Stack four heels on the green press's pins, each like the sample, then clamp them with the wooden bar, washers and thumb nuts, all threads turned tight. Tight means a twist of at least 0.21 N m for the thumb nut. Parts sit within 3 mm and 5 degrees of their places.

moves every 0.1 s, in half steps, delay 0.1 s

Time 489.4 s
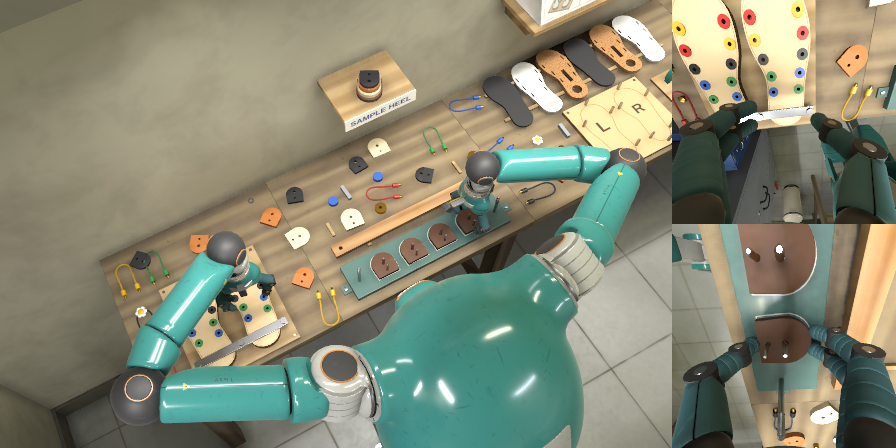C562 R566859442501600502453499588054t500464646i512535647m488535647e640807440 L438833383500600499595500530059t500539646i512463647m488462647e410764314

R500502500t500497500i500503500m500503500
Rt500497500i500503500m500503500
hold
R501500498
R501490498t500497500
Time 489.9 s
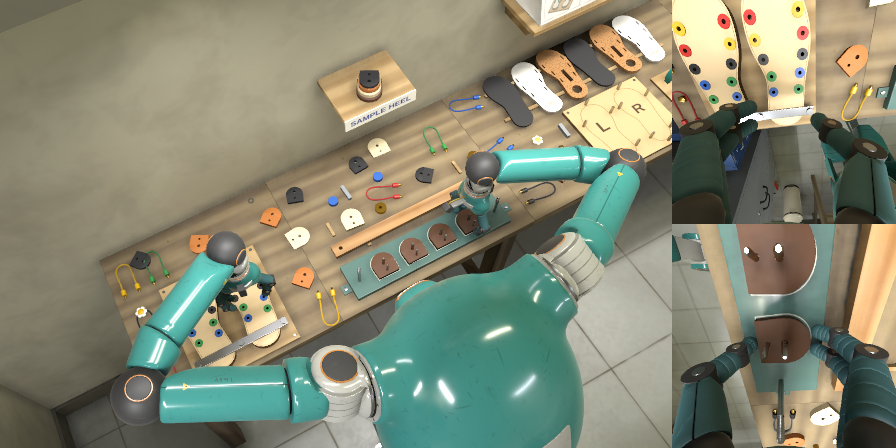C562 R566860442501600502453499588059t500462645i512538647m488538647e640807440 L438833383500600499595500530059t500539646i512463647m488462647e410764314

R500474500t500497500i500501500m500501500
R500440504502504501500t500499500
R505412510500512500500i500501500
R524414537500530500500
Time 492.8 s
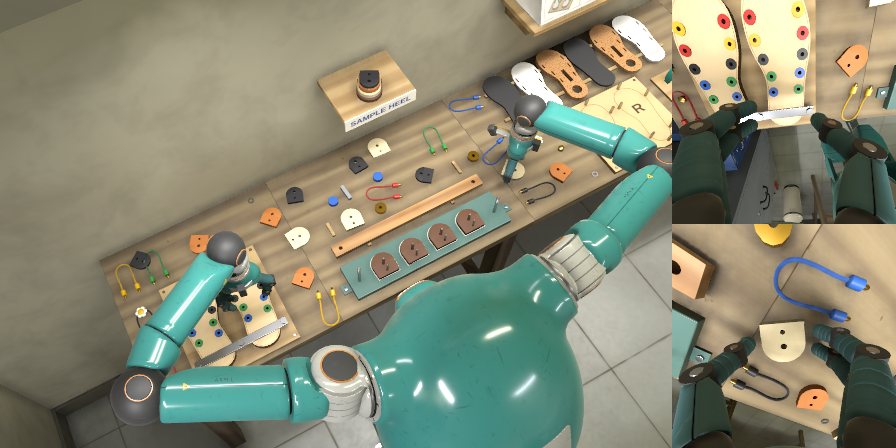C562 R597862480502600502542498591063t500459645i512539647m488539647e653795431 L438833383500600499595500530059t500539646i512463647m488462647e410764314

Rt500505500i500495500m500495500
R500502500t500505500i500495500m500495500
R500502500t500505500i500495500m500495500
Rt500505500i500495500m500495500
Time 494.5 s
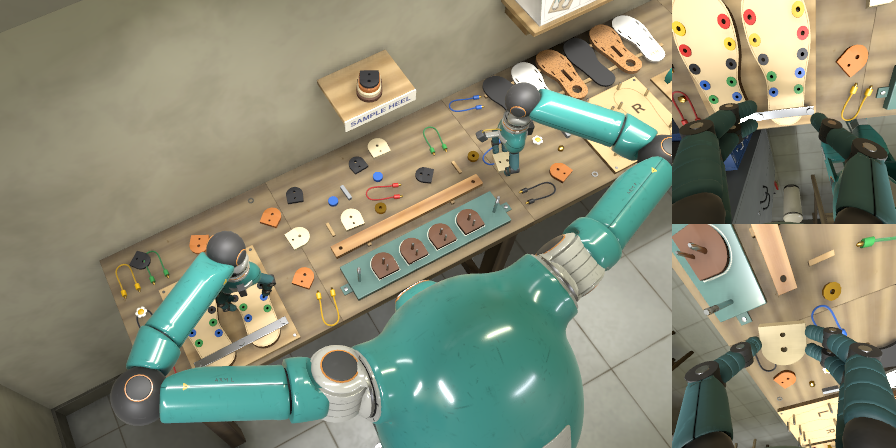C562 R584838468501600502470498595047t500467645i512531646m488531647e651787435 L438833383500600499595500530059t500539646i512463647m488462647e410764314

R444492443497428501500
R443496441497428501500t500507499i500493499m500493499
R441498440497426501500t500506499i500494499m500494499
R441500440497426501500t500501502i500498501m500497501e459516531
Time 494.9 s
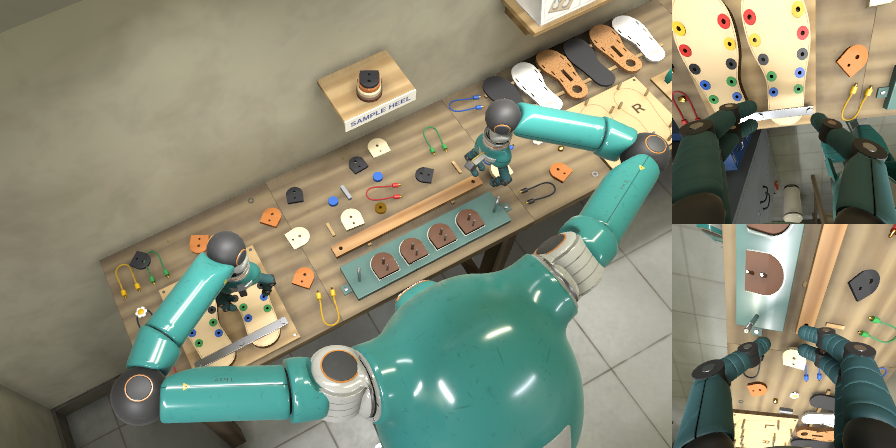C562 R572837455501600501423500564025t500479643i512521645m488521645e644793440 L438833383500600499595500530059t500539646i512463647m488462647e410764314

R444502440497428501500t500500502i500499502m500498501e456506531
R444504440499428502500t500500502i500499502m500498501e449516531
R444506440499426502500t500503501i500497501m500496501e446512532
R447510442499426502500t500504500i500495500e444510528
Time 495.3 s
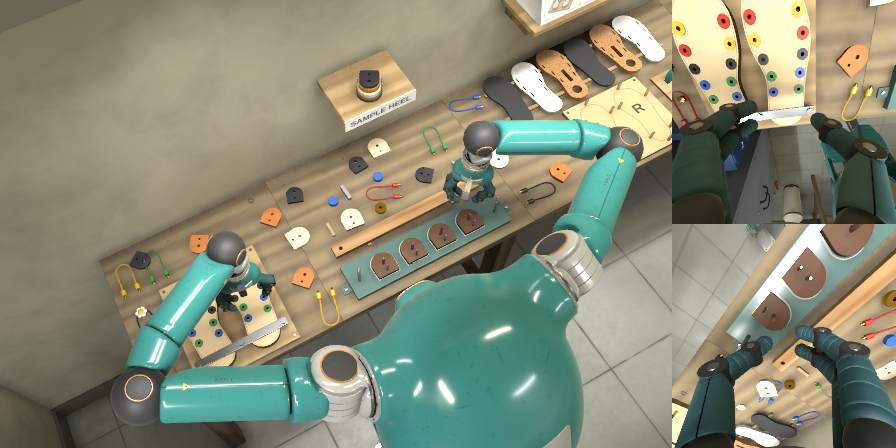C562 R560838442500600500401500514023t500479645i512520647m488519646e632795447 L438833383500600499595500530059t500539646i512463647m488462647e410765314

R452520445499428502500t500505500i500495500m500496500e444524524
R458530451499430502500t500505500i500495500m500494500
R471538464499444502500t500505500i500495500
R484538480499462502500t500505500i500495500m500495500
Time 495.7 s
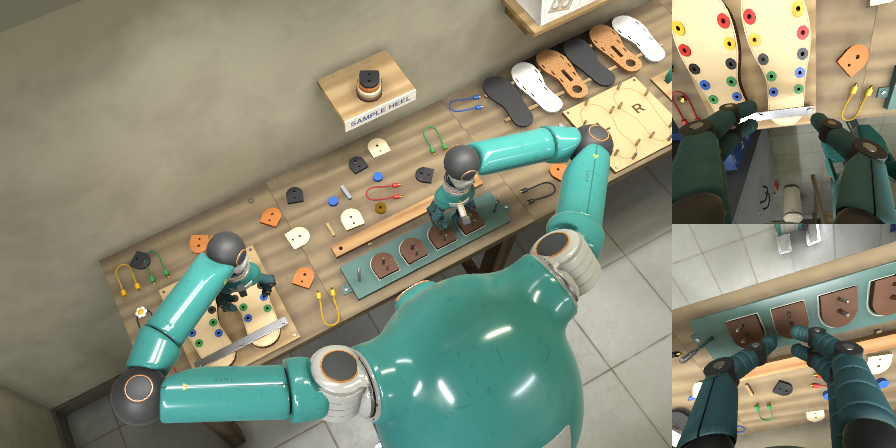C562 R551844432500600499407500464011t500485645i512514647m488513647e621802451 L438833383500600499595500530059t500539646i512463647m488462647e410765314

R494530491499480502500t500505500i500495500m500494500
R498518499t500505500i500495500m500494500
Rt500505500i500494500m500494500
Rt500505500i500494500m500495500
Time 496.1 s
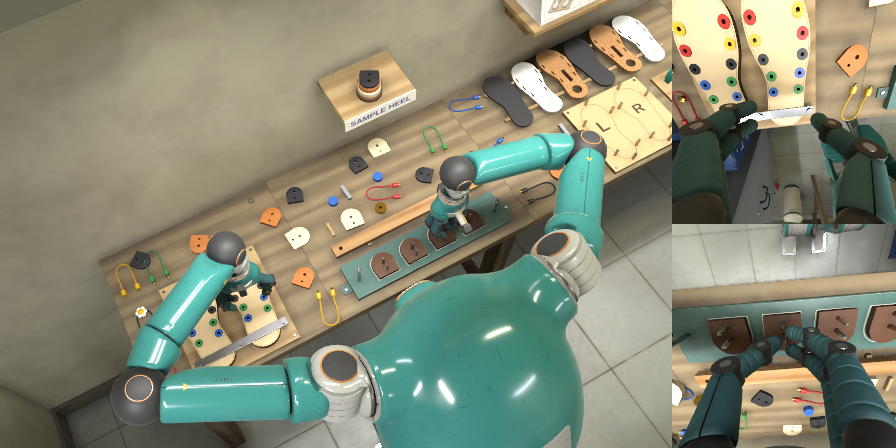C562 R550849431499600499411499455000t500491645i512508647m488507647e621804451 L438833383500600500595500530059t500539646i512463647m488462647e410765314

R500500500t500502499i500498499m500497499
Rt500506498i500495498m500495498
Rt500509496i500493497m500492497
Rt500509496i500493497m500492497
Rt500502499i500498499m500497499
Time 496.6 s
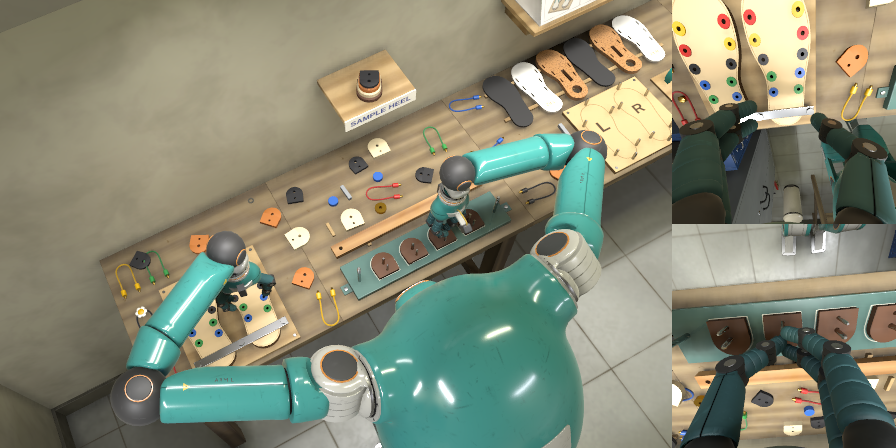C562 R550849431499600499410499456000t500496644i512503646m488503646e621804451 L438833383500600499595500530059t500539646i512463647m488462647e410765314

Rt500501500i500499500m500499499
R500498500t500501500i500499500
R502490504500496500500t500493501i500508501m500508501
R509482513500488500500t500477502i500522502m500522502
R527480539502476501500t500472501i500527501m500527501
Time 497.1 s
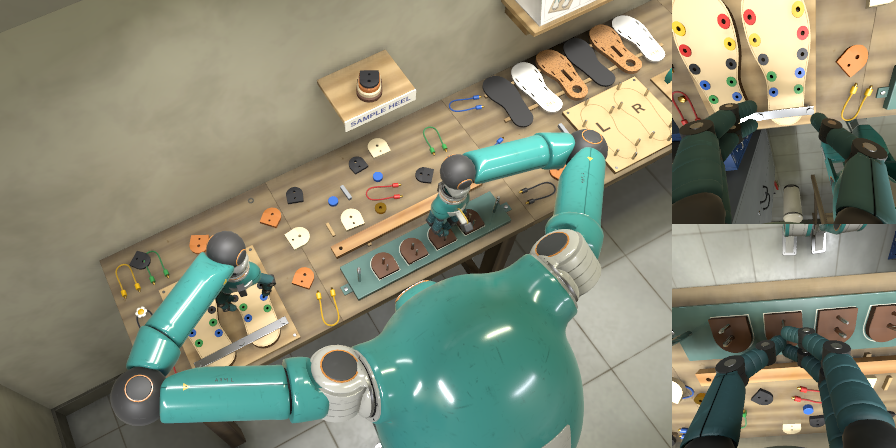C562 R551847432499600499412499452005t500488646i512510647m488510647e622803451 L438833383500600499595500530059t500539646i512463647m488462647e410765314

R548484569504464500500t500472500i500528500m500529500
R562494588506458502500t500482499i500519499m500520499
R569504597508456503500
R571508600508456503500
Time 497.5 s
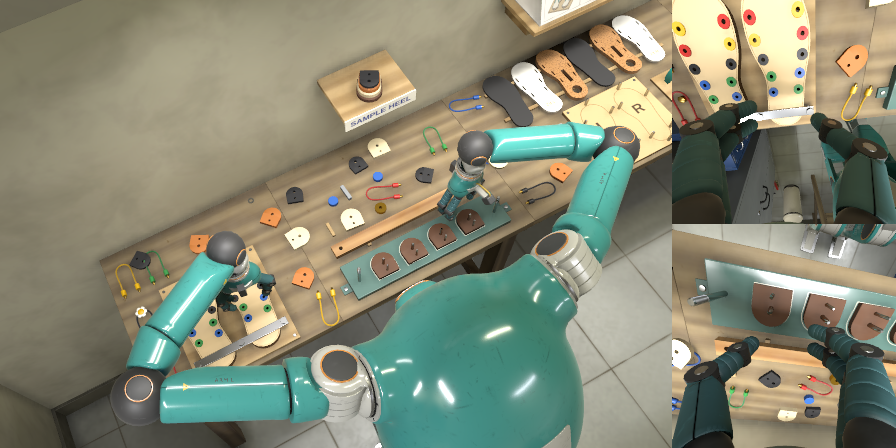C562 R563845450497600502430499429060t500461646i512537647m488538647e639793444 L439833383500600500595500530059t500539646i512463647m488462647e410765314

R571506600511456502500
R570502598511456502500
R571500596512454500500
R568502594513452501500
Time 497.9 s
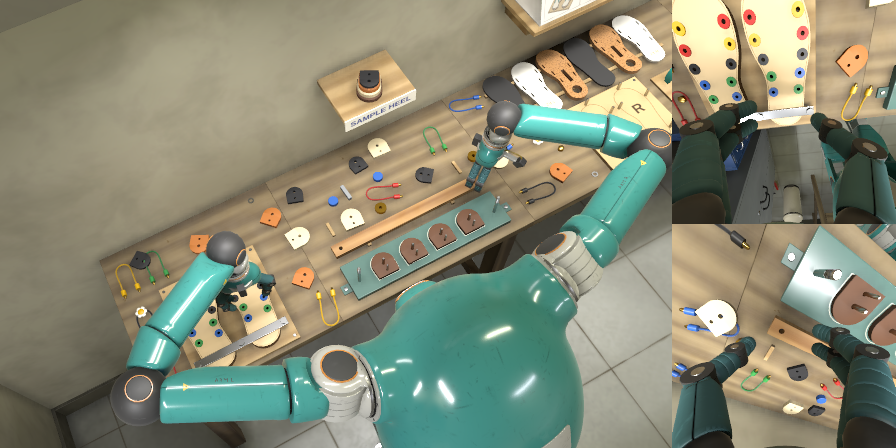C562 R578845472494600507457504410063t500459646i512539647m488539647e649784436 L438833382500600500595500530059t500539646i512463647m488462647e410765314

R564504589513452501500
R551514569510458499500
R534524543509466497500
R516524520507478497500
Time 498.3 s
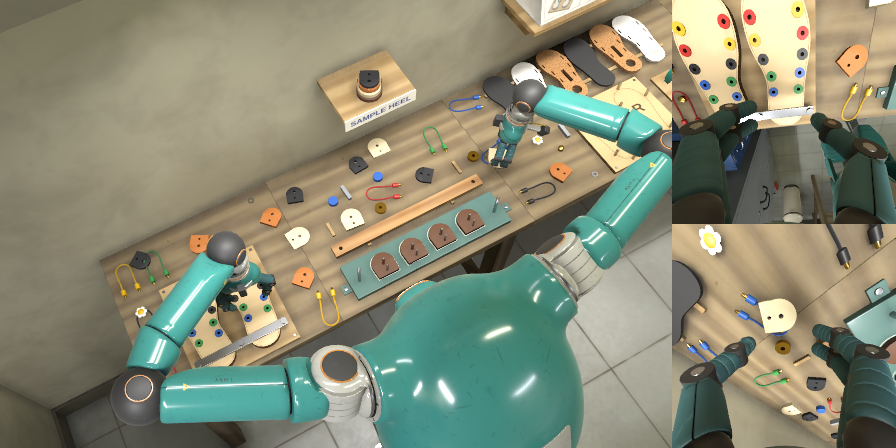C562 R589848487491599512487511401063t500459646i512539647m488539647e652782433 L438833383500600499595500530059t500539646i512463647m488462647e410765314

R506516506503490499500
R500510500
hold
hold
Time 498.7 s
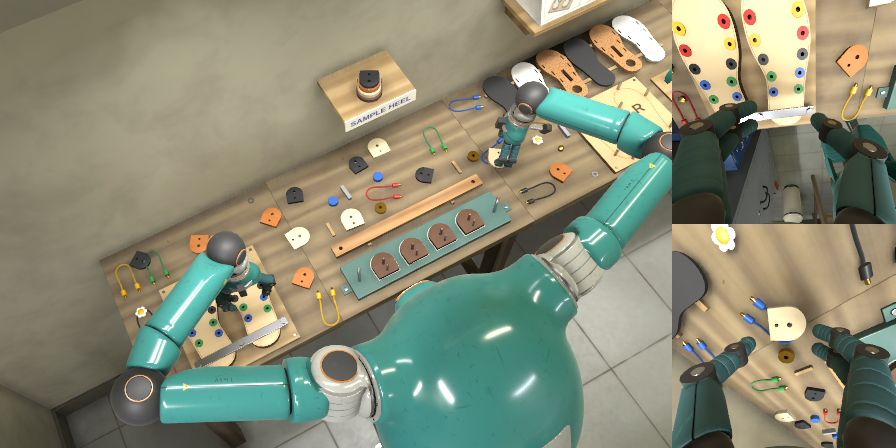C562 R590851488490599513491512401063t500459646i512539647m488539647e652783433 L438833383500600499595500530059t500539646i512463647m488462647e410765314

hold
hold
R500510500498500499500
R499522502497502498500
R499532502497502498500
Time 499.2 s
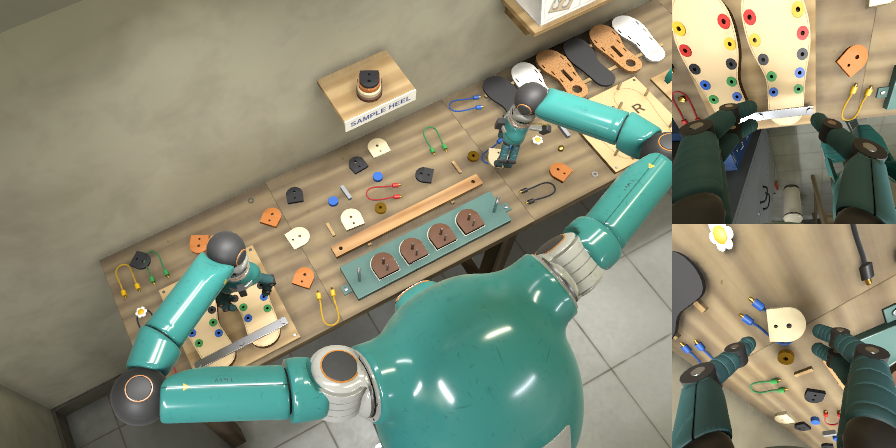C562 R590853488491599512491511401063t500459646i512539647m488539647e652785434 L438833382500600500595500530059t500539646i512463647m488462647e410765314

R500536500
R501534498497500501500
R501530498
R500520500500500500500
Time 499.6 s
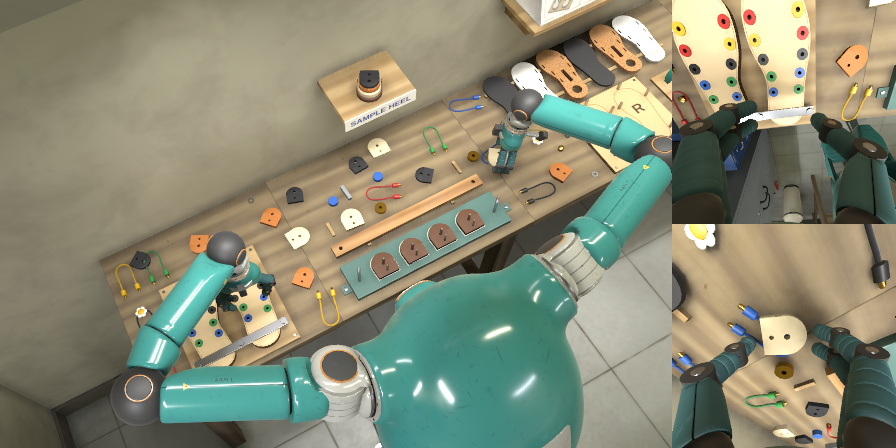C562 R590860488492599510490509401063t500459646i512539647m488539647e651789435 L438833383500600499595500530059t500539646i512463647m488462647e410765314

R499512502
R500506500
hold
Rt500504500i500496500m500496500
Rt500505500i500495500m500495500
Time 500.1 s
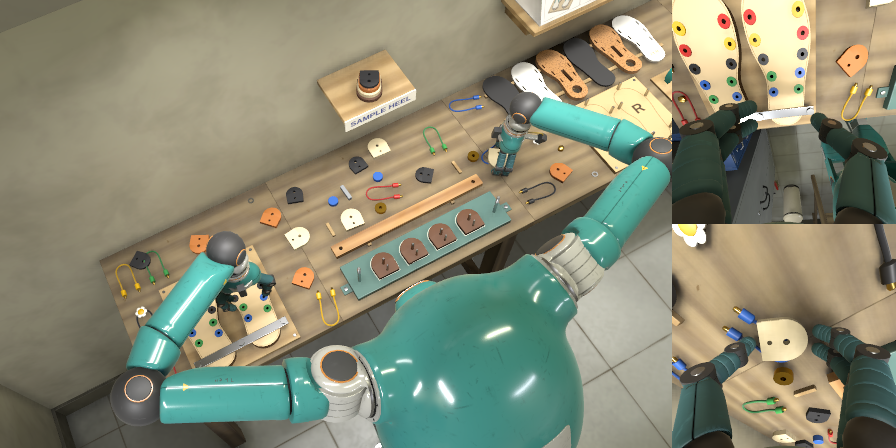C562 R590862488492599510490509401062t500460646i512539646m488539647e651790435 L438833382500600500595500530059t500539646i512463647m488462647e410765314

Rt500505500
Rt500505500i500495500m500495500
Rt500505499i500495500m500495499
Rt500506499i500495500m500495499
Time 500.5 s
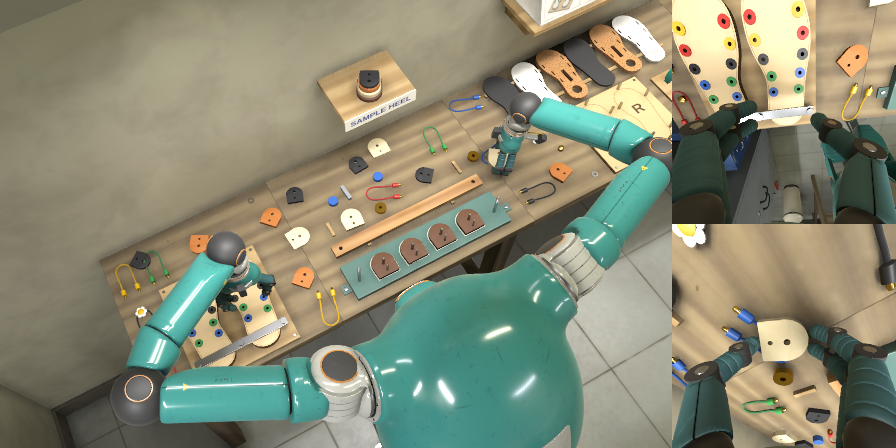C562 R590862488492599510490509401051t500466646i512535646m488533647e651790435 L438833382500600499595500530059t500539646i512463647m488462647e410765314

Rt500501500i500495500m500499500
Ri500495500
Rt500504500i500498500m500497500
Rt500509498i500496499m500494499
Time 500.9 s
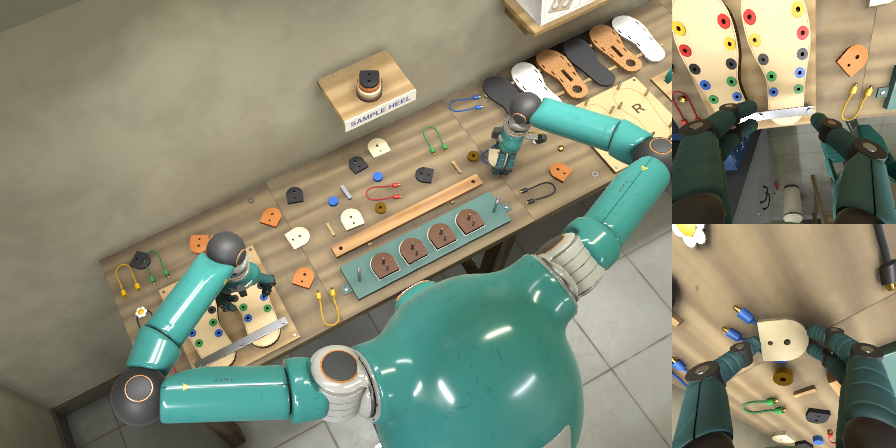C562 R590862488492599510490509401050t500466646i512532647m488533647e651790435 L438833382500600499595500530059t500539646i512463647m488462647e410765314

Rt500512497i500494499m500492498
Ri500493499
Ri500492499m500491498
hold
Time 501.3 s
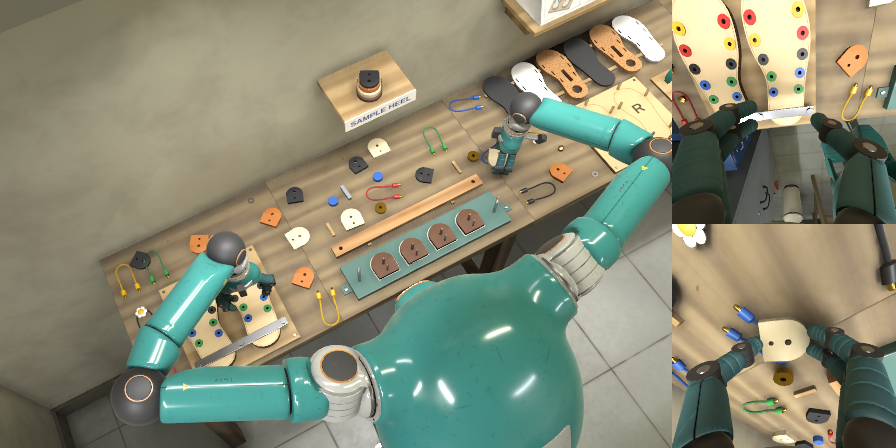C562 R590862488492599510490509401047t500468645i512533646m488533646e651790435 L438833382500600499595500530059t500539646i512463647m488462647e410765314

hold
hold
R500494500
R500488500
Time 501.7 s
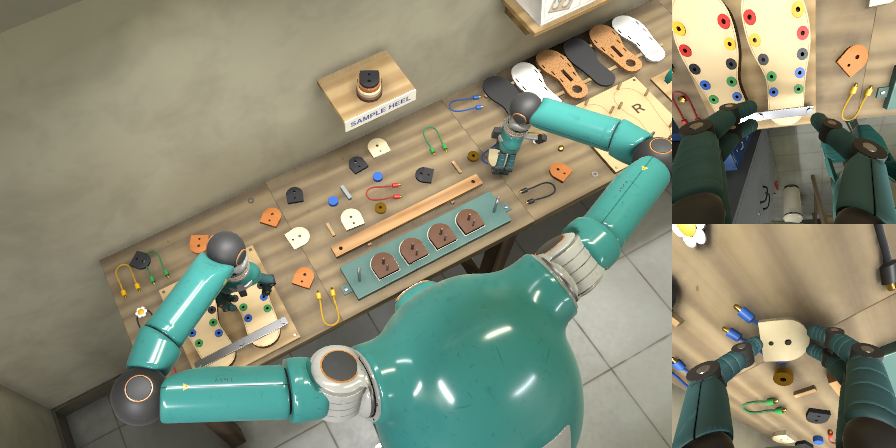C562 R590861488492599510490509401047t500468645i512533646m488533646e651790435 L438833383500600499595500530059t500539646i512463647m488462647e410765314

R499482502
R499482502
R499486502
R500490500
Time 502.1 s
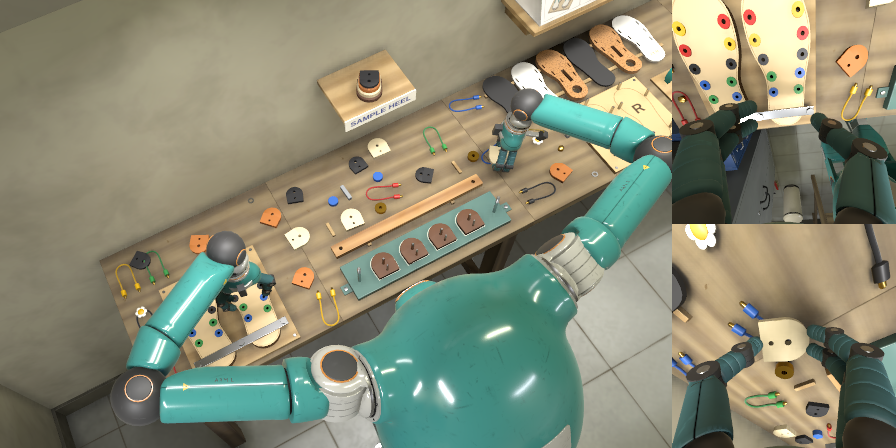C562 R590858488492599510490509401047t500468645i512533646m488533646e651788434 L438833383500600500595500530059t500539646i512463647m488462647e410765314

hold
hold
hold
R497492498500504500500
